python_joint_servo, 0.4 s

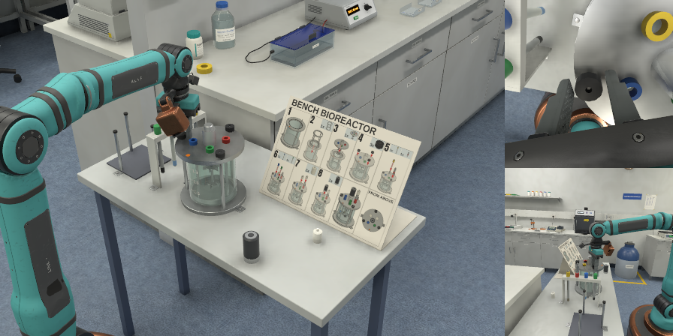R joints -30 -2 102 0 80 166, 554 288 202, 1 0 -100, 70 -71 0, 35. Camera -20 -1125 1072, 41 73 -55, 86 -51 -3
arm.servo_j([-0.530, -0.043, 1.784, -0.003, 1.393, 2.894])
arm.gripper.move(0.035)

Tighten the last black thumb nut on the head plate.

arm.servo_j([-0.528, -0.042, 1.783, -0.001, 1.395, 2.292])
